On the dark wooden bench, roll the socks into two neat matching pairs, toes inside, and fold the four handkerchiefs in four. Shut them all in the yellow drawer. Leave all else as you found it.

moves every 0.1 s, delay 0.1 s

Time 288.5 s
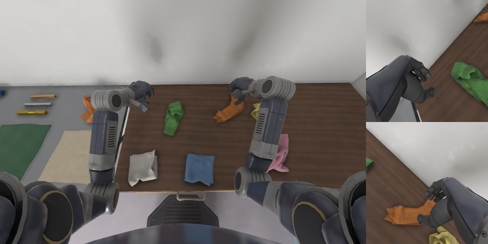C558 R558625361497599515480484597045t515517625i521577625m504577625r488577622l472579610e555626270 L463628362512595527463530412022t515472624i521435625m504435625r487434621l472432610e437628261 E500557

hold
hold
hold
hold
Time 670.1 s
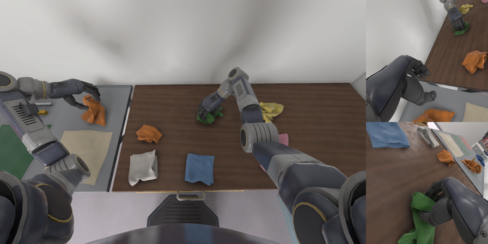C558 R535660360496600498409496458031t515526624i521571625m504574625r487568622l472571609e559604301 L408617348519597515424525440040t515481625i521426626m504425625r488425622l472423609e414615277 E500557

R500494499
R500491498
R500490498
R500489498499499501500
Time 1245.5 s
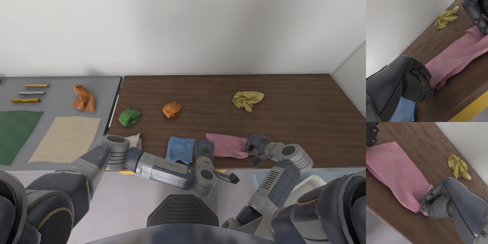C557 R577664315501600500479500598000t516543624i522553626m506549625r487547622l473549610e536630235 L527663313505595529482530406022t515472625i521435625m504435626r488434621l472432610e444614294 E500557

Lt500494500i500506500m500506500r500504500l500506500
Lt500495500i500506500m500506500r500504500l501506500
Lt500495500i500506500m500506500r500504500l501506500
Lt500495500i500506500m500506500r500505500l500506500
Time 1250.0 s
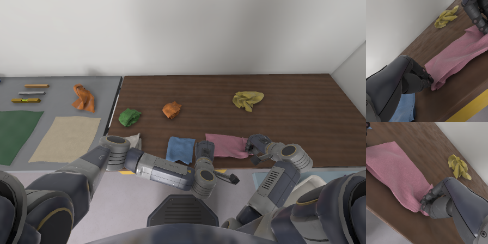C557 R577664315500600500479500598000t516543624i522553626m506549625r487547622l473549610e536630235 L528663313505596528482529406000t514451624i522450626m504452626r488453622l472451609e444615294 E500557

R499492501504500500500 L500491503497500501500
R499489501504500501500 L500490503496500501500
R499487501505500501500 L500489505496500501500
R499487501505500500500 L500488506496499502500t501504501i499501500m500498500r500496500l500498500
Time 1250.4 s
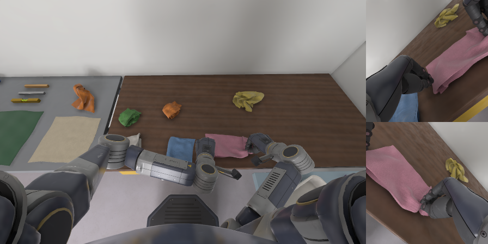C558 R576660316500600506479494598000t517543624i523553626m506549626r487547622l473549610e535630234 L528659314504597523482524405000t514451624i522450626m504452626r488453622l472451609e444613295 E500557

R498488501504500500500 L501489505496499502500t500506500i500499500m499497500l500496500
R499489501504500500500 L501490504496500501500
R499491501504500500500 L500491503496500501500
R499493501503500500500 L500493503497500501500t500496498i499504499m500500499
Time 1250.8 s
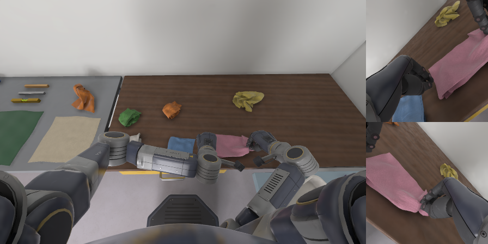C558 R576655317500599512479488597000t517543624i522553626m506549625r487547622l473549610e534630234 L528654317501599517482517403000t514457624i522448626m503450626r488449622l472447609e445612297 E500557

R499494500502500500500 L500495502t501497498i499503499m500501499
Lt501497499e501496504
L499498499500500500500t501497499
Lm501501500
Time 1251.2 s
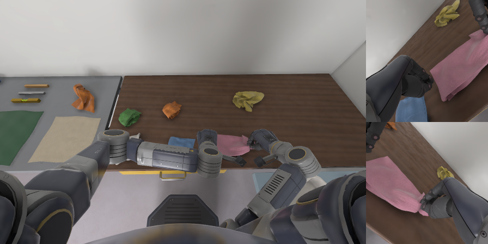C558 R576653318500599515479486597000t517543624i522553626m506549625r487547622l473549610e534630234 L528653317500599515482515403000t513458624i522451625m503450625r488449622l472447609e446610298 E500557

Lt501497499
Li501499500
hold
L500500499
hold
hold
hold
hold
Lt500497499
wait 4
Li500498501
hold
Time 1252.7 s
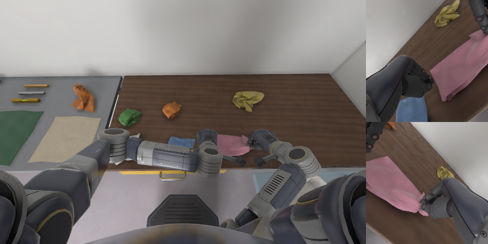C558 R576654318500599515479486597000t517543624i522553626m506549625r487547622l473549610e534630234 L528653317500599515482515403000t513458624i522451625m504450626r488449622l472447609e446610298 E500557

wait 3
Li500501500
hold
Lt500497499
hold
R499499500500499500500 L500500498501500500500t500501500i501497501m500498500r500496500l500497501
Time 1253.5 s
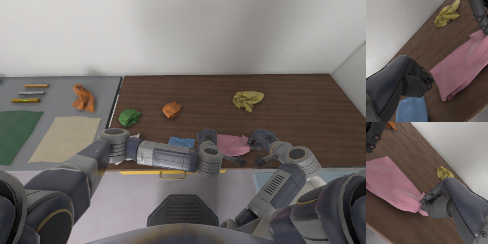C558 R576654318500599515479486597000t517543624i522553626m506549625r487547622l473549610e534630234 L528653317500599515482515403000t513457623i523449626m504450626r488449622l472447609e446610298 E500557

L500500496502500500500t499510501i500491501m500491501r500492500l500492501
R499500499500498500500 L501500495503499499500t499517500i500489500m500488500r500487500l500487500
L501499495503499499500t500515500m500488499r500491500l500491500
R500499499501498499500 L502500495504500499500i499489499m500491499r500491500l501492500
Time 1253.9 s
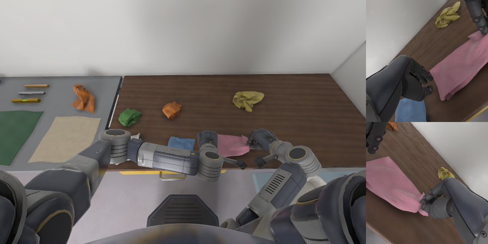C558 R576654318499599514477486596000t517543624i522553626m506549625r487547622l473549610e534630234 L529653316501598519483518403017t513471624i523440627m504438625r488438622l472435609e447611297 E500557

R500499499501497499500 L502500493505500499500i499493499m500495500r500495500
R500500499500497500500 L502501492506499499500t501501500
R500499499500497500500 L502501492506499498500
R500499499500497499500 L502501492507499498500t501499501
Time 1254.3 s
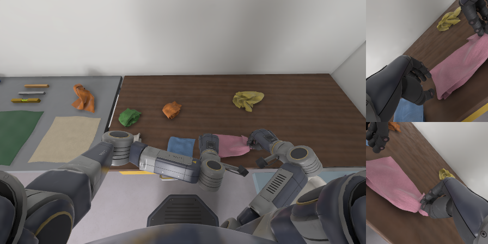C558 R576654318499599515472485595000t517543624i522553626m506549625r487547622l473549610e536630235 L530653314503596527484527405026t514474624i522433626m504433625r488433622l473431610e449612296 E500557

R499499499500497499500 L501502491507499498500t501499501i499500500
R499499499500496499500 L501502491507499498500
R499499499501496499500 L501503491508499498500
R499500499501496499500 L501503492508499499500
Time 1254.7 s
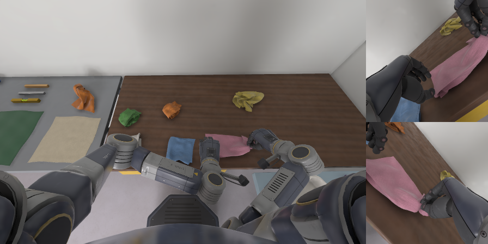C558 R576653318500599515467486593000t517543624i522553627m506549626r487547622l473549610e537631236 L531654310505593537486538408025t515474624i521433626m504433625r488433622l473431610e451614294 E500557

R499500499500496500500 L500503492507499499500
R500499499500495499500 L499505492506500499500
R500499499500494499500 L499507493505500499500e504501498
R499500499500494499500 L500507495504500499500
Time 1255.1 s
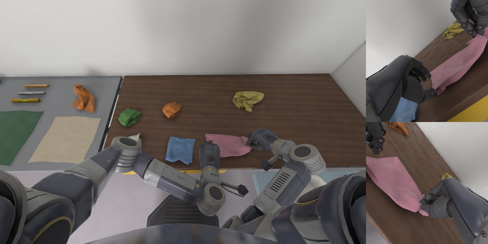C558 R576653318500599515460486591000t516543624i523553627m506549626r487547622l473549610e539631237 L531656308506589546488546412025t515473624i521433626m504433625r488433622l473431610e453615292 E500557

R499499500500494499500 L500507496503500499500
R499499500500495499500 L499508496503500499500
R499500499500496500500 L499507496503500500500
R499500499500497500500 L499507496502500500500
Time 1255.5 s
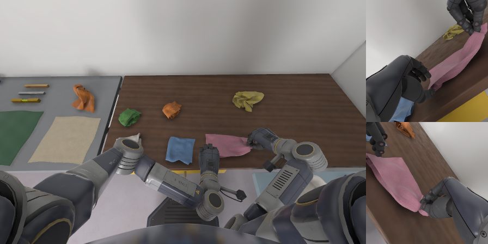C558 R576654318500599515453487587000t516543624i523553627m506549626r487547622l473549610e541632238 L531660307507586550488551415025t515473624i521433626m504433625r488433622l473431610e454617291 E500557

R500499499500497499500 L499505497502500500500
L499503498
hold
hold
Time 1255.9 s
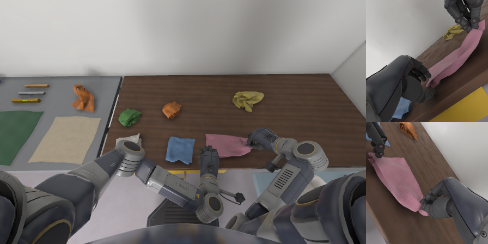C558 R576654318500599515451487586000t516543624i523553627m506549626r487547622l473549610e542632238 L531661306507585552488552415025t515473624i521433626m504433625r488433622l473431610e455617290 E500557

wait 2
L500500500
L500500501
L500500502500500499500
L500501503
L500500504
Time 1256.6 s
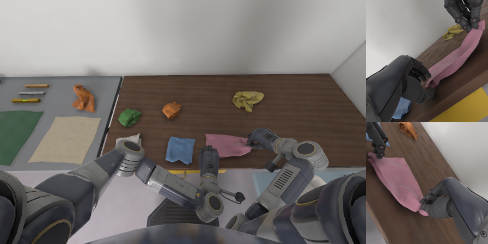C558 R576654318500599515451487586000t516543624i523553627m506549626r487547622l473549610e542632238 L531662307507585551488552415025t515473624i521433626m504433625r488433622l473431610e454617290 E500557

L500499504
L500500505
L500500505
L500499505
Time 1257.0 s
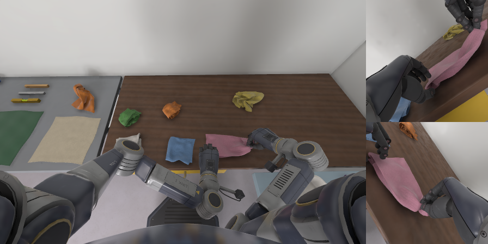C558 R576654318500599515451487586000t516543624i523553627m506549626r487547622l473549610e542632238 L531662309507585551489552415025t515473624i521433626m504433625r488433622l473431610e454617291 E500557

L500499505
L500499504
L500499503
L500500502
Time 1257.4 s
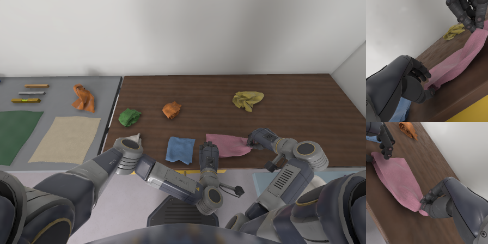C558 R576654318500599515451487586000t516543624i523553627m506549626r487547622l473549610e542632238 L532662312507585551488552415025t515473624i521433626m504433625r488433622l473431610e454616291 E500557

L499500502
hold
hold
hold
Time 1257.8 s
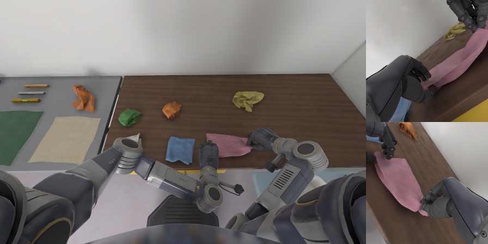C558 R576654318500599515451487586000t516543624i523553627m506549626r487547622l473549610e542632238 L532662313507585552488552415025t515473624i521433626m504433625r488433622l473431610e453616291 E500557

Lt500495500i500506500m500505500r500505500l500505500
hold
Lt500495500i500506500m500505500r500505500l500505500
Lt500495500i500506500m500505500r500505500l500506500
Lt500495500i500506500m500505500r500505500l500506500
